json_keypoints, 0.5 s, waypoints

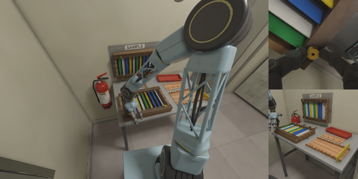R 463 160 92, 0 0 -100, -77 -64 0, 21, tips 0 -24 175, 30 95 176, 0 20 178, -30 95 176. Base. Camera 21 192 796, 71 -10 -70, -15 -99 0
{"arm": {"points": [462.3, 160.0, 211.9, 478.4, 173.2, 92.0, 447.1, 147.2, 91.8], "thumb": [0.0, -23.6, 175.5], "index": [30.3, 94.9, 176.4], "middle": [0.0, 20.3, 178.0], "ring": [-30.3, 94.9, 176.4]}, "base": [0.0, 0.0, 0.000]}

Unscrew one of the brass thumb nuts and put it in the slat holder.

{"arm": {"points": [461.3, 159.7, 215.3, 470.6, 169.7, 95.3, 452.9, 150.5, 95.2], "thumb": [0.0, -9.5, 170.4], "index": [30.3, 94.5, 176.6], "middle": [0.0, -2.1, 168.5], "ring": [-30.3, 94.6, 176.6]}}
